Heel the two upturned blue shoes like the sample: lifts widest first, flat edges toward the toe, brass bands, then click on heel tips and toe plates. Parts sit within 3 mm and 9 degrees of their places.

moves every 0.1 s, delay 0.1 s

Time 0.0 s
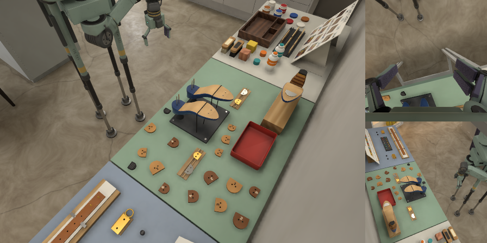C554 R466685516500600500579500561120e434655595

hold
R500497500
R500491500e500491500
R500486500e500485500
R500486500e500485501
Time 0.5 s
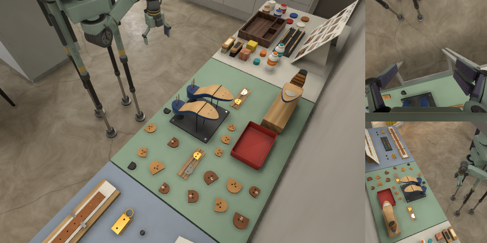C554 R466682516500600500579500561120e434653595

R500493500e500492500
hold
hold
hold
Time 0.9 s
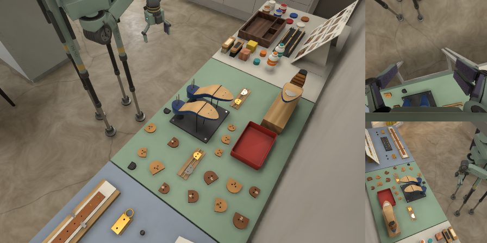C554 R466679516500600500579500561120e434649595

hold
B501499500
B504497502
B510492505
B517487507
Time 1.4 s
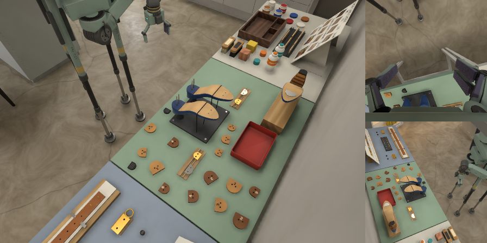C554 R466679515500600500579500561120e433649594

B523482509
B530477512
B535473515
B540469517
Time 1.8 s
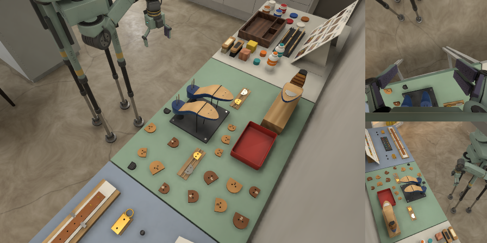C554 R468679506500600500577500564120e433649585

B543467518
B547464520
B551462522
B553460523
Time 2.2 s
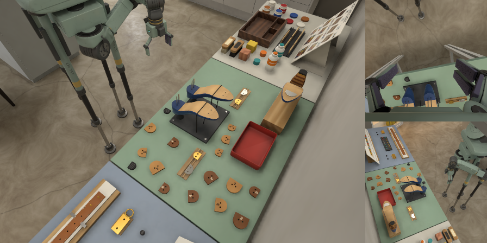C554 R471679488500600500573500568120e432649566

B555458523
B556457523
B556457524
B556458524
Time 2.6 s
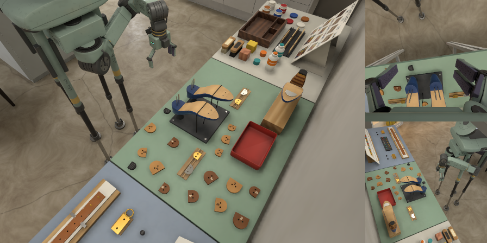C554 R477679466500600500569500573120e432649542

B556458524
B553460522
B550462521
B547464520
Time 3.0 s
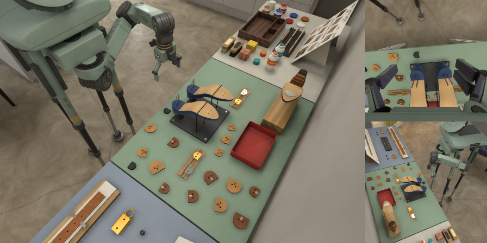C554 R485679446500600500563500577120e435649518

B544466519
B539470516
B535473515
B529478513
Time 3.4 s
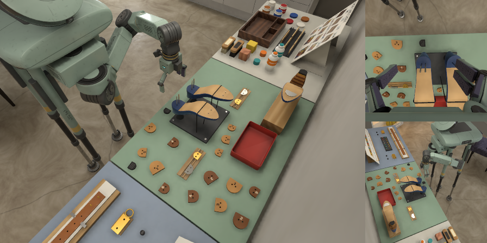C554 R492679429500600500559500581120e438649495

B523482510
B517487507
B511492504
B505496502
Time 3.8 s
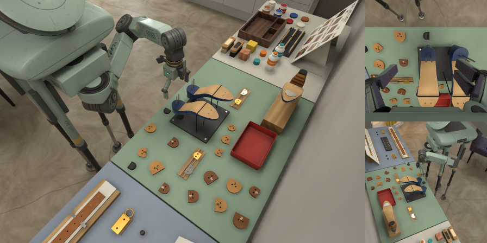C554 R495679423500600500557500582120e440649488

hold
hold
hold
hold
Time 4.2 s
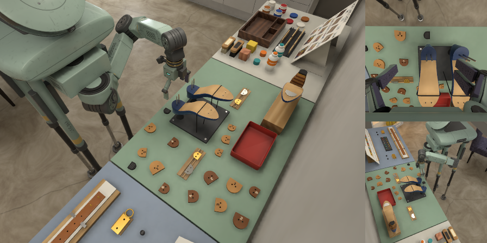C554 R495679422500600500557500582120e440649487

hold
hold
R499500496500495500500
R497501489500489500460
R494505479500479500460
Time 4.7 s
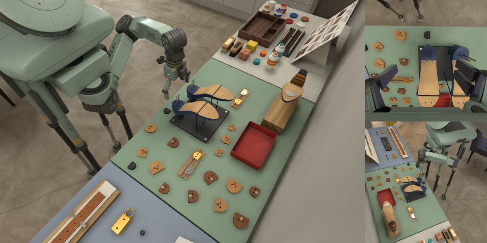C554 R495679422500600500555500584120e440649487

R491509470500469500460
R489513463500460500460e515486489
R487516458500456500464e527495489
R487519457499454500500e531498487
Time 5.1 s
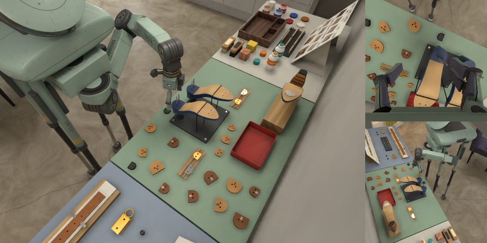C554 R492683410500600501515499599099e443641483

R487520458499454500500e532496484
R488521459499453500500e535499482
R489522460500454500500e542507480
R488524461499455500500e542510476
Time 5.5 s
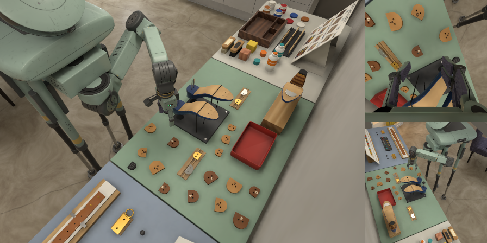C554 R487691392500600501449500586072e457639477

R488526460499453500500e544513473
R489526462499453500500e541512471
R488528461499453500500e541512465
R489528462500454499500e537507463
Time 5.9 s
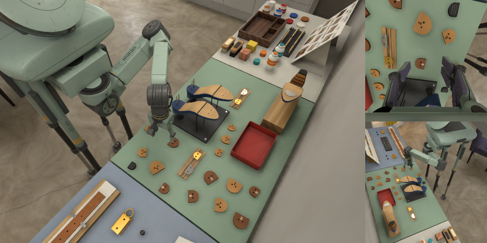C554 R482702375500600500406500535072e476643465

R489527463500454499500e533505460
R490524466499457500500e528507462
R491521469499462500500e525510465
R494514477499473500500e516505473
